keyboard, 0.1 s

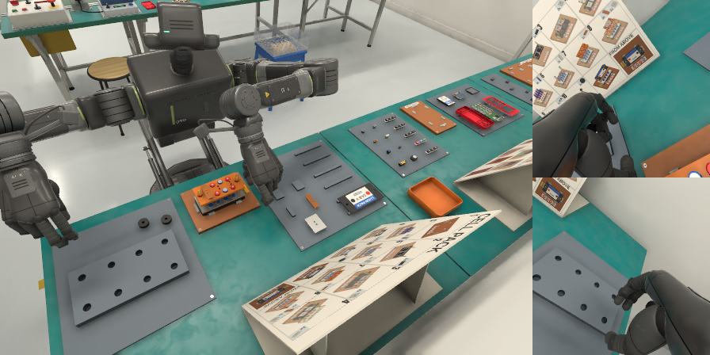R -363 492 293, 0 100 0, 51 -1 -86, 38, tips 15 20 125, 24 74 125, 6 73 125, -10 40 66, -21 39 59. L 5 553 433, 2 100 0, -51 1 86, 30, tips 16 -16 107, 16 -78 107, 6 -44 74, -10 -40 66, -22 -40 59. Base. Camera 639, 4 75 66, 100 -5 0

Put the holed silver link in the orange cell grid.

R> x1 L> d21 f5 s4 little 1 1 1
